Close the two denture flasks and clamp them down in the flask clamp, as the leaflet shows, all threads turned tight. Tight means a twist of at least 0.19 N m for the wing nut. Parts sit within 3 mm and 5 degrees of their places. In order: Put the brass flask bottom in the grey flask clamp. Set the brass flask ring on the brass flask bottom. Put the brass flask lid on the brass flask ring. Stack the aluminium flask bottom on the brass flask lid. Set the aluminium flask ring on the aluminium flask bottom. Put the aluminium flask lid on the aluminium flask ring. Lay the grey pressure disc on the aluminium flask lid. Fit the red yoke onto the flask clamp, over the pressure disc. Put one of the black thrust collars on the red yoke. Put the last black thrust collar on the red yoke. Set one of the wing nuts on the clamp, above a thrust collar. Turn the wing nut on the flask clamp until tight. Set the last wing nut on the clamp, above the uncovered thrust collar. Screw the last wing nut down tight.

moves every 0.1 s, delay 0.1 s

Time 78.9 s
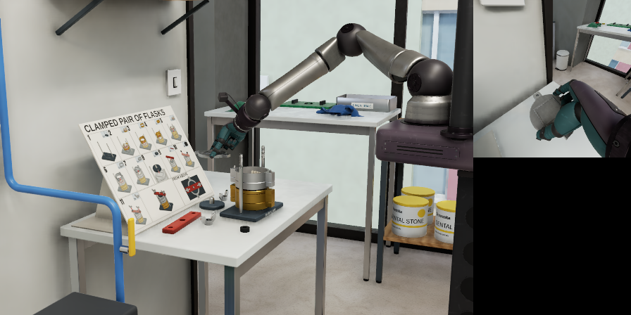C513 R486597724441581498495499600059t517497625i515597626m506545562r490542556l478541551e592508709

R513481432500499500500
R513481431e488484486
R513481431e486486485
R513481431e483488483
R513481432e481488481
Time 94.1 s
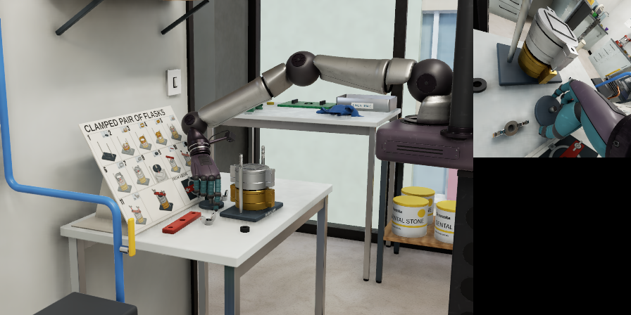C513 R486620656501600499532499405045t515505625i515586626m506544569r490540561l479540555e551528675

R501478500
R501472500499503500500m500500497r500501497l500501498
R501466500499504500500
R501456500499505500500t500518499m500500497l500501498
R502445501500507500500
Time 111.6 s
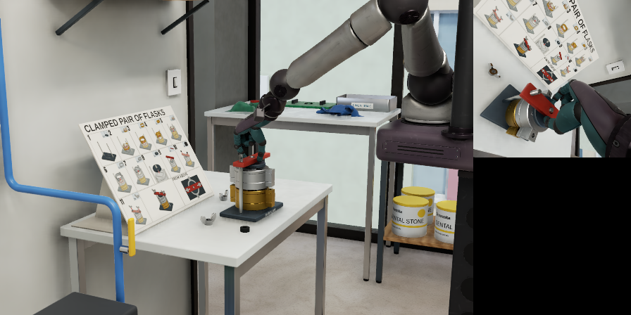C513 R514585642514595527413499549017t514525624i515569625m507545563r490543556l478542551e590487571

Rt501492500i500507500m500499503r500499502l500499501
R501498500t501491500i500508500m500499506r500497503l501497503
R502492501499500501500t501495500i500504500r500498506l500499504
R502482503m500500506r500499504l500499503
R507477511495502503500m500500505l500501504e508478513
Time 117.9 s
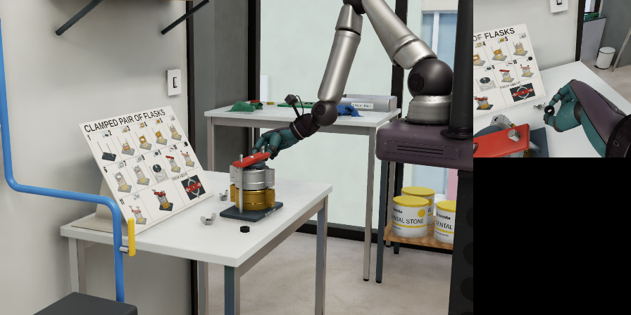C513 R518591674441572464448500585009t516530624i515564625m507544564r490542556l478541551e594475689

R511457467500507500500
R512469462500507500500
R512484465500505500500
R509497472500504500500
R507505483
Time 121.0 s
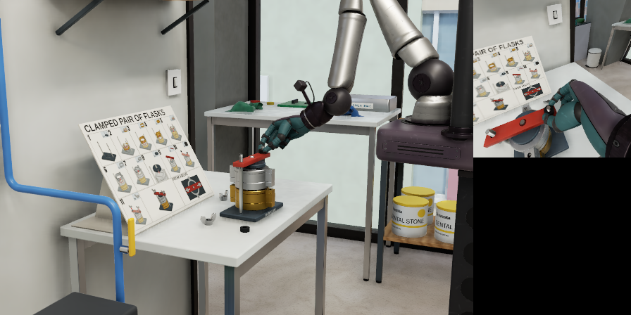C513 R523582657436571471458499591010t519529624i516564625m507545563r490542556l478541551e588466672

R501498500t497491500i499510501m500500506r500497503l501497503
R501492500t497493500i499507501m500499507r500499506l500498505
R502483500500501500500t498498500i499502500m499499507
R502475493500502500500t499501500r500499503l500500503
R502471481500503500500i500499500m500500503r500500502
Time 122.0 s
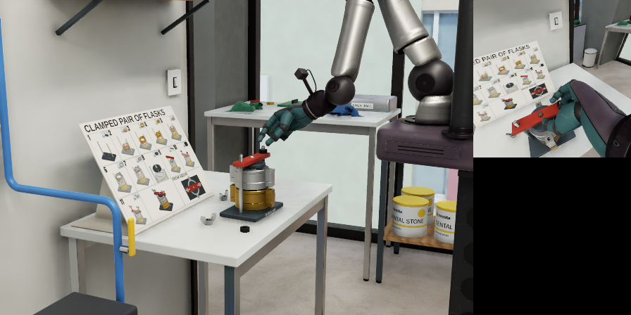C513 R523574643434571475464500593022t515521624i515573625m507543574r490540565l479539558e589460658

R499528439500506500500
R493528441500506500500
R488527445500506500500
R483524453500505500500
R481520462500504500500
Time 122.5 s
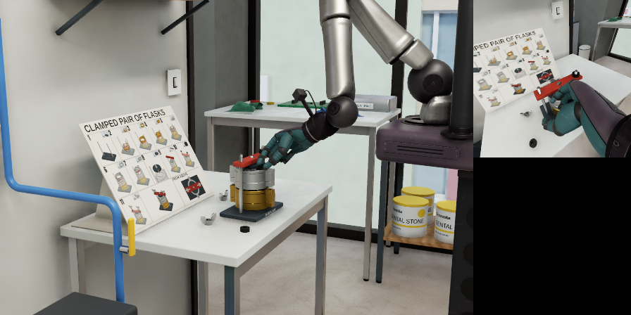C513 R520586619433572481472500596022t515521624i515573625m507543574r490540566l479539559e565475646

R479522469500504500500
R477529471500504500500e473539478
R480540476500504500500
R486550483500503500500
R493549492500503500500
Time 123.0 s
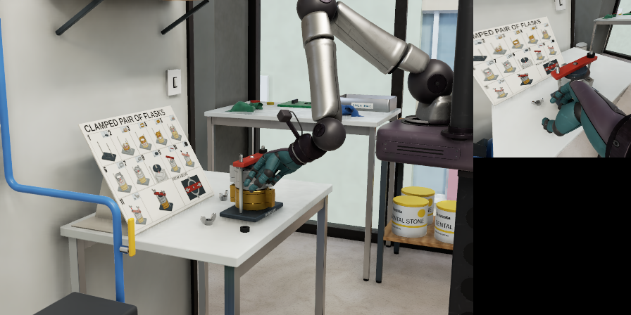C513 R511597606432572485478500598022t515521624i515573625m507543574r490540566l479539559e553490636

R499542497
R501528500
R502515500
hold
hold
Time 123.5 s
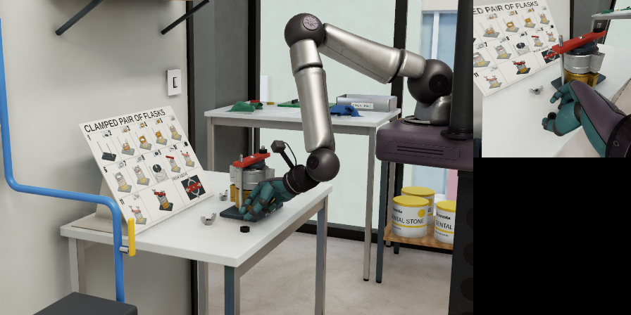C513 R509612604432572487481500598022t515521624i515573625m507543574r490540566l479539559e546504630

hold
R501506500t500499500
R501513501499500500500
R502519501
R502519501
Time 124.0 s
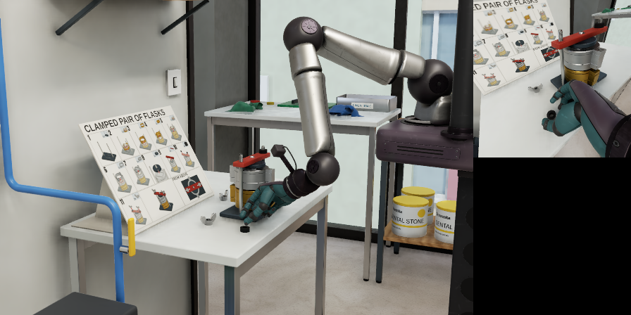C513 R509615604432572487481500598023t515520624i515573625m507543574r490540566l479539559e545506630

R502516500
R501511500
R501506500
hold
Rt499500500i499501500
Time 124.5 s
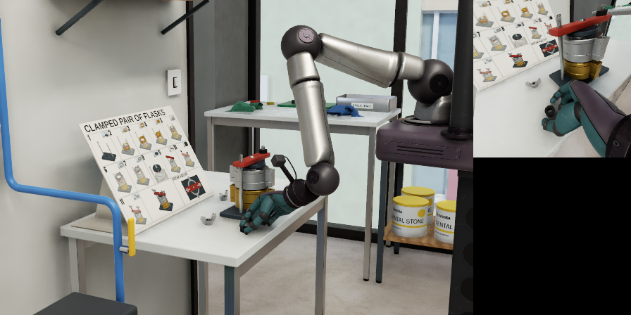C513 R509620604432572486481500598023t516520624i516573625m507543574r490540566l479539559e544511628

R501501500500500500500i499501500
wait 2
Rt499511500i500490500
Rt499505499i500495499r500500499
Rt500512497i501487497m500500497r500500497l500501498
Rt500517496i502483495l501500497
Rm500500497r500500497l501500497
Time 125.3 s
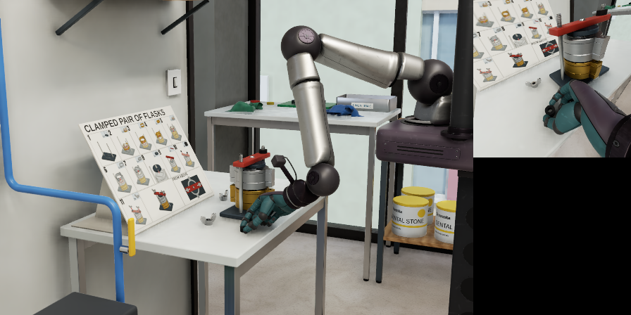C513 R509621604432572486481500598010t516529623i516564624m507543572r490540564l479539558e544511628

Rt500511498i501490498m500500497r500500497l501501497
R501496501t500513496i502488496m500500497l501500498
R501490501m500500497r500500497l500500498
R501483501t499512497i501488497m500500497r500500497l500500498
R501479500500499500500t499506499i500494499m500500497l500500498
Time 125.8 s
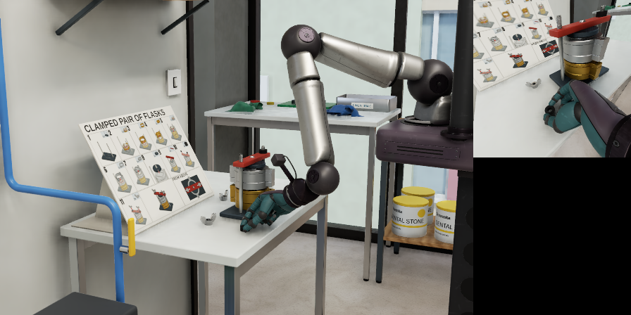C513 R509619604432572486481500598008t516530623i516563624m507543568r491540560l479539554e544511629

R501475500t500505499i500495499m500500497r499501498l500501498
R502470500500498500500m500501498
R501461501500498501500m500501498
R501450502500497501500r500501499l500501499
R500441506500497500500
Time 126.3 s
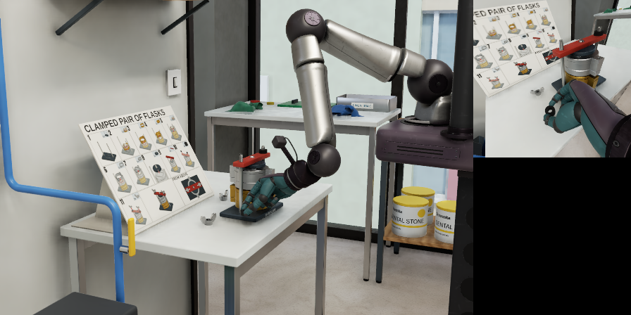C513 R509608604432572485479500598009t515529624i515564625m507544564r490541558l479540552e547501631

R500436512500496500500
R499439521500496500500
R499445529500495500500e541449535
R498455535500496500500
R498465536500496500500
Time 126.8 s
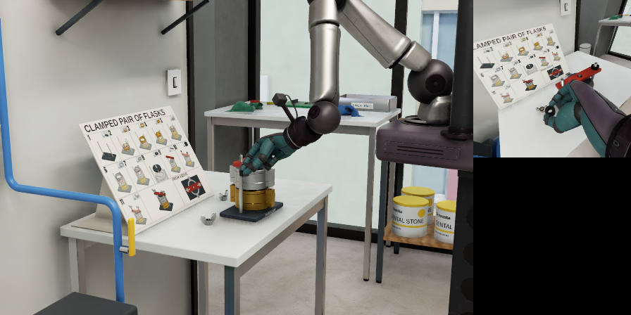C513 R509584610433572481473500596009t515529624i515564625m507544563r490541557l478541551e561479641

R497473537500496501500
R497476540500496501500
R497482539
R498492531500498500500
R500501519500498500500
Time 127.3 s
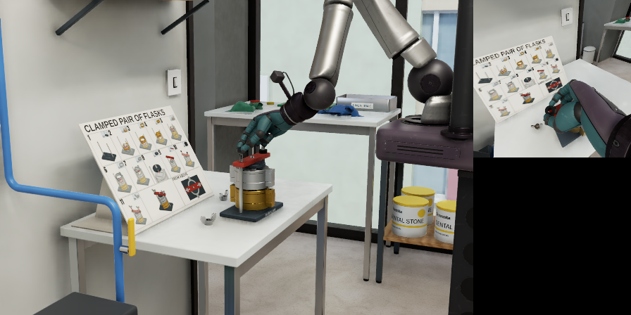C513 R507574626434571478468500595009t515529624i515564625m507544563r490541557l478541551e576466652

hold
R501502503
Rt501507499i501494499r500501500
hold
hold
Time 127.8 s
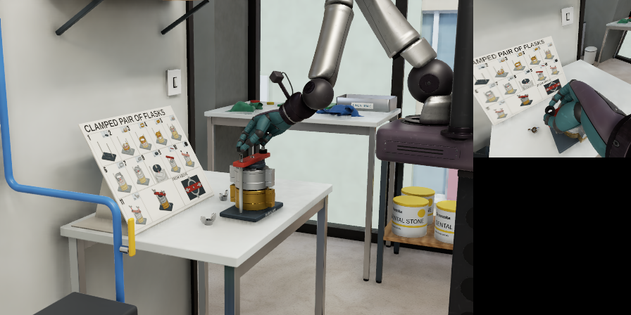C513 R507575629434572477467500594009t516530624i515564625m507544563r490542557l478541551e578466655

R501500501
R500502501i501492498
R500503501
R501505500
R501506500
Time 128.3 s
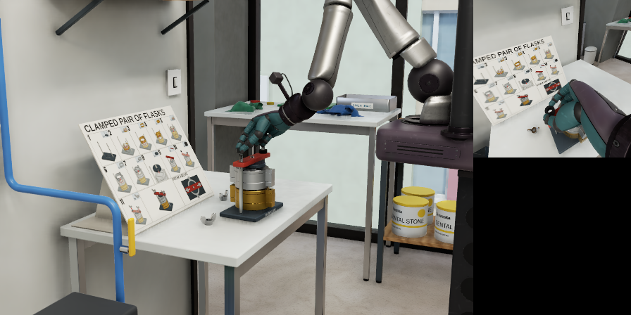C513 R507576629434572477467500594009t516530624i515563625m507544563r490542557l478541551e577466655

R501508500
R501512500i501494498m500500501
R501515500
R501514500i501494499l500500501
R501511500
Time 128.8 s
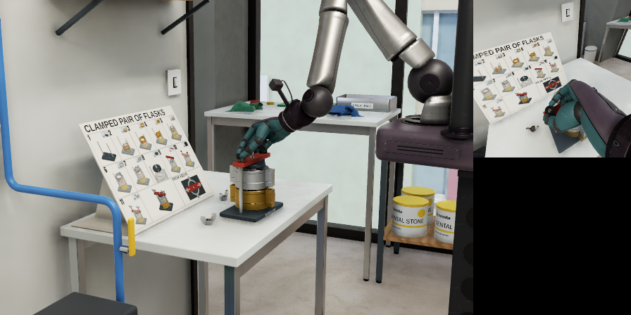C513 R507580629434572477467500594009t516529625i515563625m507544564r490542557l478541551e573470655

Rt500508498
Ri501493498
Ri501492498l500500499
Rt500506498i501494498m500500499
Rt500507498i501493498
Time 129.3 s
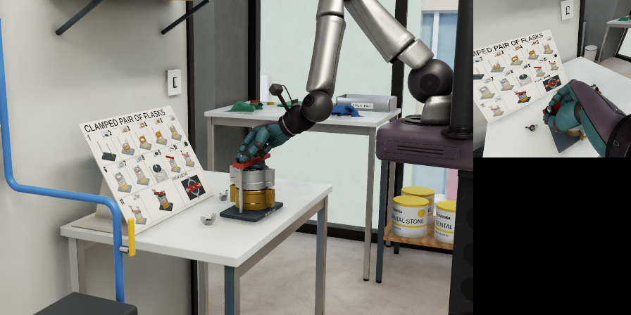C513 R507582629434572477467500594009t516530624i516563625m507544564r490542557l478541552e571472656

Rt500509498i501492498
Rt500505499i500496499
R502499501t500500501i500500501m500500501
R502498501t500498500i500502500
Rt500496500i500504500
R501497500t499492499i500508499m500500502r500500502l500500501
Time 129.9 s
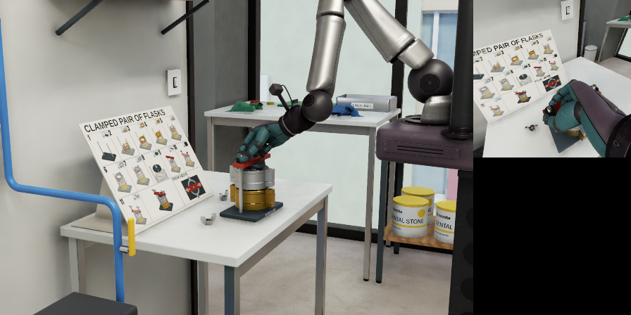C513 R507582629434572477467500594011t517528625i515565626m507544564r490542557l478541551e571472656

R501497500m500499506r500497503l501497503
R501491500500499499500i500505500m499500506r500498506l501498505
R501482500501498498500m499500506r500500504l501499503
R500474504502496496500m500500505r500500503l500500502
R497469511504493493500m500500502r500500502l500500502
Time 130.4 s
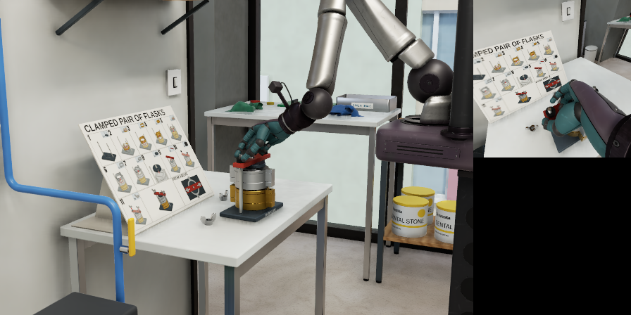C513 R507580629435572476466501594022t516521624i515573625m506544570r490540562l479539556e573470655

R494475521507489490500t499500500m500500502r500500502
R490487531509486488500r500500502
R489501538510484488500r500500502l501500502
R487512542511484487500
R487517543511484487500
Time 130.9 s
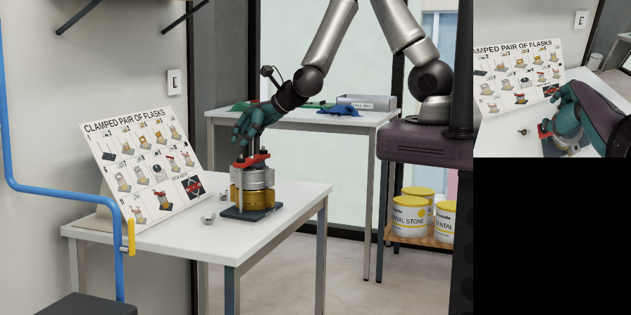C513 R505573637449582475453498588022t515520624i515573625m506544574r490540565l478539558e587461656

R486520544511484487500l500500501
R487521544511483487500
R487521544512483487500e488512510
R487522544512483487500
R487524543512484488500
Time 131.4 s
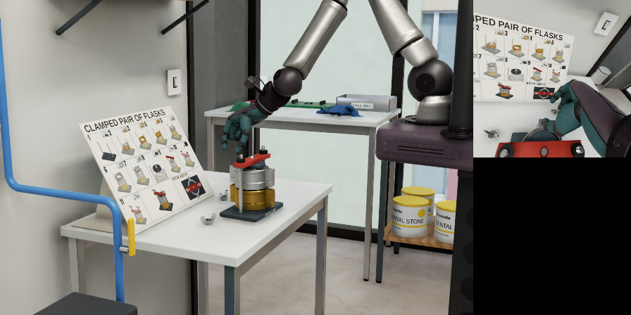C513 R500581655471593479433496574022t515520624i515573625m506544574r490540566l479539560e585463661

R487528540512484488500
R488533537513484488500
R490540529512485489500
R493548520512486491500
R497549511510489493500
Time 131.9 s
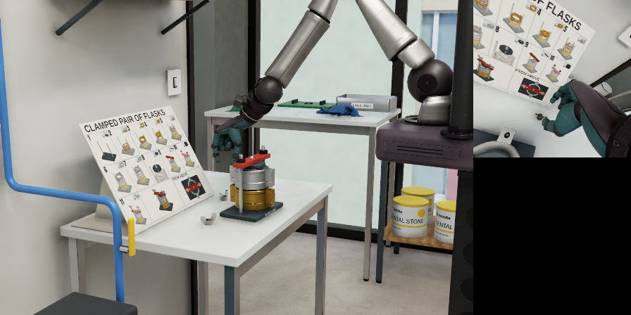C513 R495594672492599491418499557022t515520624i515573625m506544574r490540566l479539560e574471661

R499543505507492496500
R500529501505495498500
R501515500
R501505500501499500500
hold
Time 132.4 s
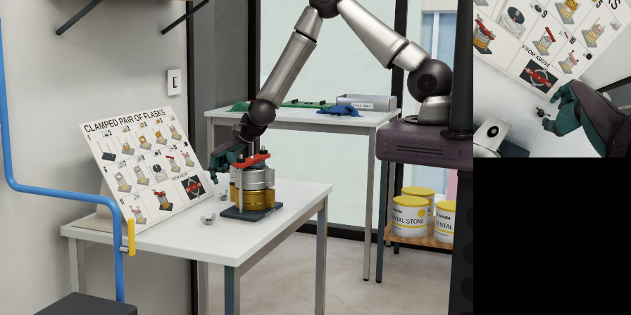C513 R494610675500600500412500547022t515520624i515573625m506544574r490540566l479539560e566482666

hold
hold
R501509499
R501518499e494517514
R501526499
R501526499
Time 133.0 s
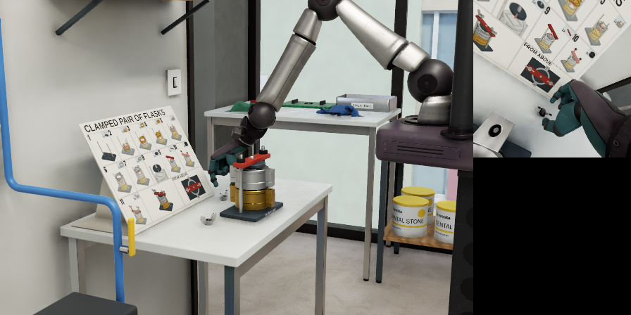C513 R495612675500600500412500547022t515520624i515573625m506544574r490540566l479539560e565484667

R501520500
R501513499
hold
hold
R502501501
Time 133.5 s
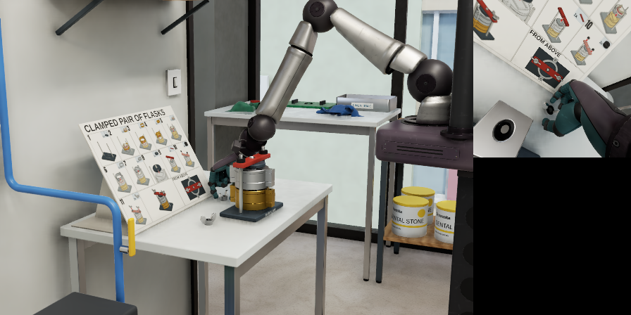C513 R494620674500600500412500547022t515520624i515572625m506544574r490540566l479539560e562491672

Rt501502500i500498500
Rt501507499i501493499m500500498r500500498l500501498
Rt501510499i501491499m500500497r500500497l501500497
R502501500t501514497i501486497m500500497l501500497
Rt501518495i502483495m500500497r500500497l501501498
Rt501516496i502485496m500500497r500500497l501500498
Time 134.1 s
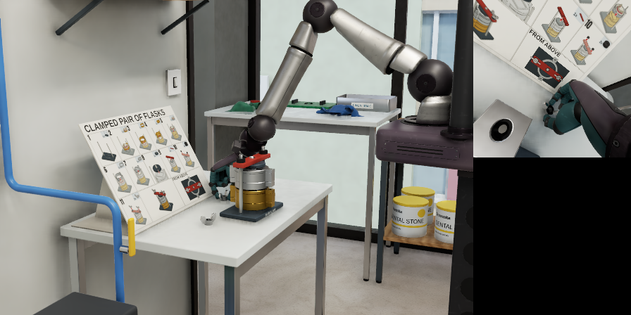C513 R494620675500600500412500547009t516530623i516564624m506544571r490540563l479539557e562491672

Rm500500497l500500498
R502496500500498500500t501514496i501485495m500500497r500500497l500500498
R501489500500496500500t501516495i501484494m500500497l500500498
R501481500500494500500t502517495i502483494m500500497r500501497l500501498
R501476500500493500500m500500497l500501498
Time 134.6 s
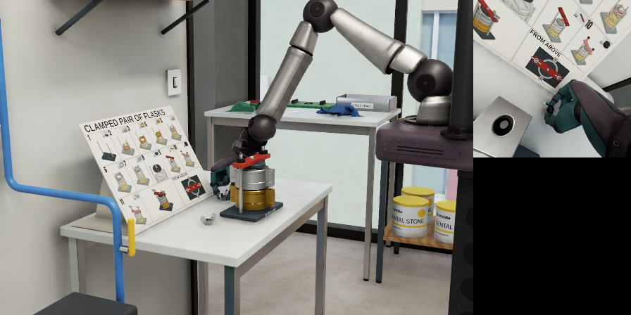C513 R495620674500600500411500545005t515532623i516562624m506544566r491540559l479540554e563491672

R501470500500491500500
R501463501500488500500m500501498r499501498l500501499
R502455498500484500500
R503449494500480500500
R505450488499477500500
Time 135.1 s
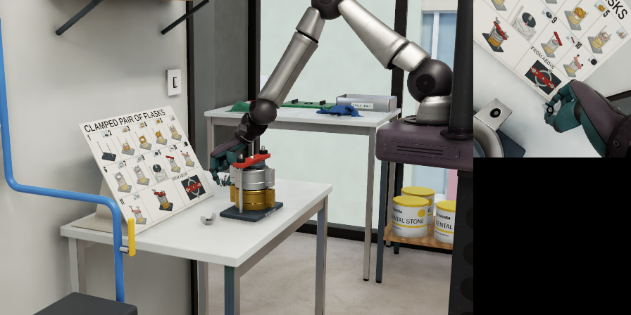C513 R494607674500600500405500532006t515532623i516562624m506544563r490542556l478541552e569481669

R507454482499475500500r500502499
R509461476499474500500
R510467472500474500500
R510472468500474500500
R511476465500474500500
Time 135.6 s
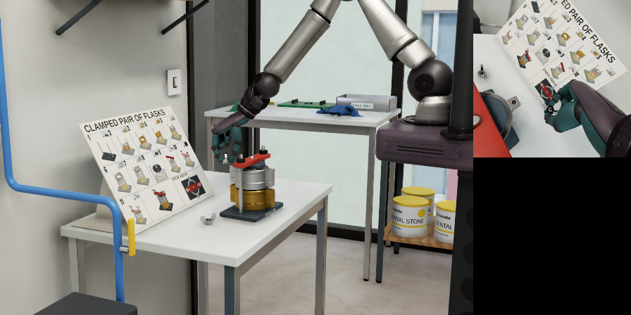C513 R496590667500600500400500499006t515532623i516562624m506545563r490543556l478541551e580469667

R512479463500474500500e512490498
R512481462500475500500e510491497
R512481462500475500500e508492496
R512481462499475500500e508494497
R512481462499474500500
